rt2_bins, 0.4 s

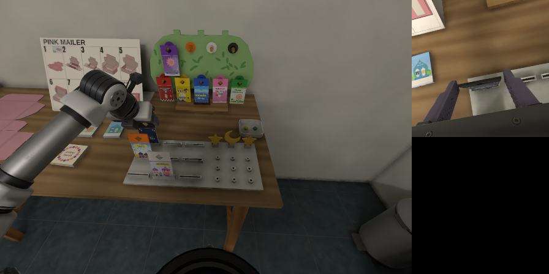R 698 214 874, 56 -1 -83, -1 -100 0, 69. Base. Camera 252 2 1243, 72 2 -69, 3 -100 0

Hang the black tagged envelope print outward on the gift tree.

0 128 128 131 128 128 128 124 128 128 128
